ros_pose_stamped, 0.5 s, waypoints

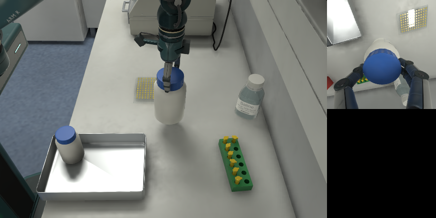R 583 13 191, 0 0 -100, 20 98 0, 63, tips 0 -38 122, 10 39 123, -10 39 123. Camera 566 -572 689, 0 69 -72, 100 1 1
pose: {position: {x: 0.5830, y: 0.0134, z: 0.1906}, orientation: {x: -0.100, y: -0.995, z: 0.001, w: 0.001}}
gripper: {position: 0.0628}
thumb: {thumb_x: 0.0000, thumb_y: -0.0384, thumb_z: 0.1221}
index: {index_x: 0.0097, index_y: 0.0388, index_z: 0.1234}
middle: {middle_x: -0.0097, middle_y: 0.0387, middle_z: 0.1234}

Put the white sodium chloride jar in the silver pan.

pose: {position: {x: 0.4696, y: -0.1308, z: 0.2205}, orientation: {x: -0.100, y: -0.995, z: 0.001, w: 0.001}}
gripper: {position: 0.0479}
thumb: {thumb_x: 0.0000, thumb_y: -0.0123, thumb_z: 0.1164}
index: {index_x: 0.0097, index_y: 0.0168, index_z: 0.1204}
middle: {middle_x: -0.0097, middle_y: 0.0166, middle_z: 0.1204}
